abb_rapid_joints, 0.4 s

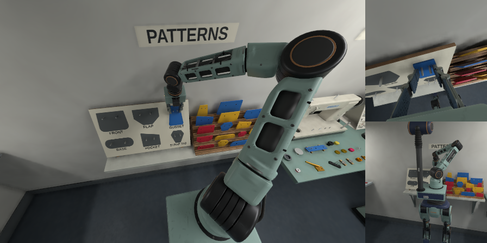R joints 52 46 86 117 -70 59 65, 521 72 292, 34 -1 -94, -1 -100 0, 46. Torso joints 438. Base. Head -10 48. Camera -5 121 772, 66 -12 -74, -18 -98 0
MoveAbsJ [52.2,46.2,85.8,116.9,-69.5,59.4,64.5], vmax, fine, tool0;
g_MoveTo 45.8;
Set_torso [437.7];
Set_base [0.0,0.0,0.0];
Set_head [-10.1,47.9];

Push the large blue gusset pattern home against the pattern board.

MoveAbsJ [56.0,44.8,89.8,120.2,-69.0,59.5,65.7], vmax, fine, tool0;
g_MoveTo 48.8;
Set_torso [436.4];
Set_base [0.3,0.0,0.0];
